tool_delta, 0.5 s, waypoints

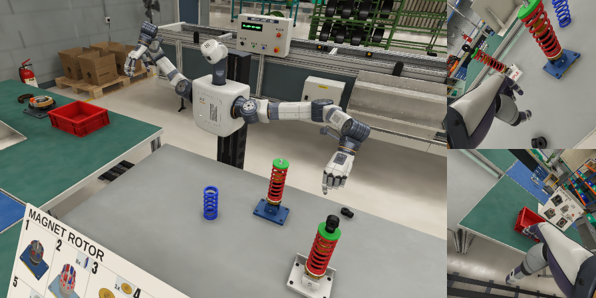R -426 464 1429, 0 100 0, -60 0 -80, 96, tips 15 -12 123, 21 106 124, 4 106 125, -13 107 122, -28 104 102. L 409 637 748, 6 100 -6, 67 0 74, 25, tips 15 -19 125, 15 -74 125, 6 -44 75, -10 -40 66, -22 -39 60. Base. Camera 783, 2 55 84, 100 -4 0

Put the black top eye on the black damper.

R500500500500500500500 L441582600500499500500t500500500i500499500m500500500r500500500l500500500
